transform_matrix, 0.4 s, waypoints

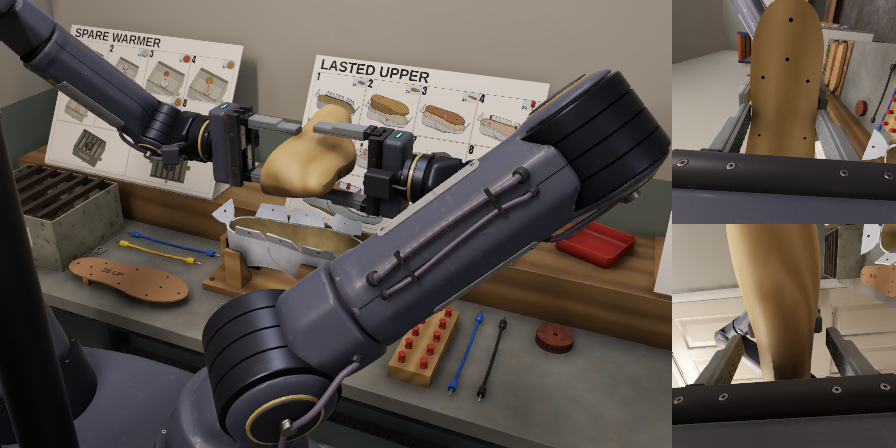R 428 -86 311, 0 100 0, 0 0 -100, 86. L 429 -37 310, 0 -100 0, 0 0 -100, 68. Base. Camera -352 -447 689, 80 35 -49, 40 -91 1
right matrix: 1.000 -0.004 0.002 0.428 -0.002 0.003 1.000 -0.086 -0.004 -1.000 0.003 0.311; gripper: 0.086
left matrix: -1.000 -0.002 0.001 0.429 -0.001 0.004 -1.000 -0.037 0.002 -1.000 -0.004 0.310; gripper: 0.068
base: 0.000 0.000 0.000

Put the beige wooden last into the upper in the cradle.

right matrix: 1.000 -0.003 -0.004 0.432 0.004 -0.034 0.999 -0.157 -0.004 -0.999 -0.034 0.307
left matrix: -0.996 0.025 -0.088 0.435 0.091 0.165 -0.982 -0.033 -0.011 -0.986 -0.166 0.305; gripper: 0.058
